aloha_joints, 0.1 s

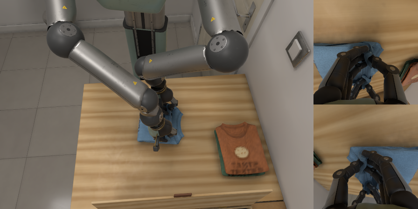R joints 83 -17 -120 60 -51 14 -102, 475 192 48, -9 21 -97, 7 -97 -22, 5, tips 0 -14 145, 23 0 146, 0 9 147, -23 0 146. L joints 90 18 -131 121 -68 -21 106, 349 181 49, 5 23 -97, -9 97 23, 5, tips 0 14 145, 23 -3 146, 0 -9 147, -23 0 146. Torso joints 839. Base. Camera 791 221 925, -46 -9 -88, -16 99 -2
[1.579, 0.322, -2.288, 2.118, -1.188, -0.358, 1.852, 0.04, 0.000, 0.014, 0.145, 0.023, -0.003, 0.146, 0.000, -0.009, 0.147, -0.023, 0.000, 0.146, 1.441, -0.294, -2.089, 1.039, -0.887, 0.245, -1.784, 0.04, 0.000, -0.014, 0.145, 0.023, 0.000, 0.146, 0.000, 0.009, 0.147, -0.023, 0.000, 0.146, 0.839, 0.000, 0.000, 0.000]

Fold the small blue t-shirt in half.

[1.576, 0.318, -2.288, 2.114, -1.188, -0.357, 1.853, 0.00, 0.000, 0.006, 0.142, 0.023, -0.001, 0.145, 0.000, -0.004, 0.145, -0.023, 0.003, 0.144, 1.442, -0.289, -2.088, 1.044, -0.887, 0.243, -1.784, 0.00, 0.000, -0.007, 0.142, 0.023, -0.003, 0.145, 0.000, 0.005, 0.145, -0.023, -0.004, 0.144, 0.839, 0.000, 0.000, 0.000]
